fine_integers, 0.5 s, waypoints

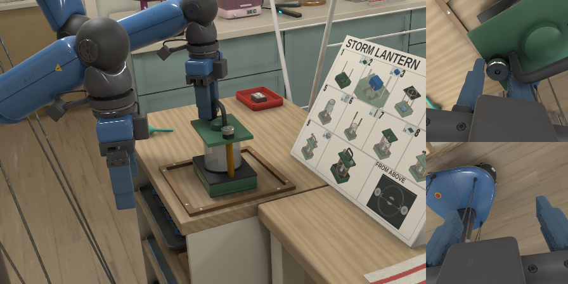R 312 -334 160, 1 0 -100, 0 -100 0, 94. L 471 4 144, 0 1 -100, -48 -88 -1, 31. Base. Camera 404 -1068 539, 6 91 -40, 99 -10 -8
31200,-33441,15986,31370,40,162,9400,47131,366,14445,-30373,7749,8,3128,0,0,0

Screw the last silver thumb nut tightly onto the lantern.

31193,-33423,15994,31369,40,165,9400,47849,819,14395,-22162,22166,91,1531,2,-11,-1
